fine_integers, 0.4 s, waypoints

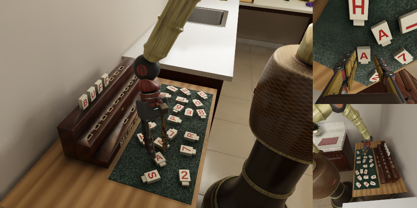R 367 507 52, -31 14 -94, -42 -91 0, 41. Camera 76 970 645, 45 -67 -60, -81 -59 5
36723,50721,5218,-29570,6451,5265,4141

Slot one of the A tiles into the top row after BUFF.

37093,50886,3912,-29515,6456,5097,4142
